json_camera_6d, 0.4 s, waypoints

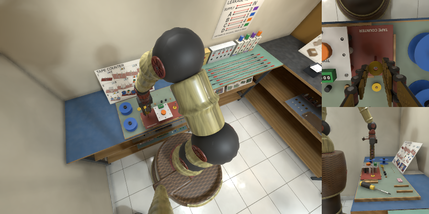R -101 32 893, 0 49 87, -93 33 -19, 28. Camera 1728, 0 -49 -87
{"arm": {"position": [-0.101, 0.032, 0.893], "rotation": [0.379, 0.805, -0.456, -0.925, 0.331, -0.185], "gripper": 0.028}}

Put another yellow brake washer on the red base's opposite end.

{"arm": {"position": [-0.100, 0.048, 0.921], "rotation": [0.378, 0.805, -0.456, -0.926, 0.330, -0.184], "gripper": 0.022}}
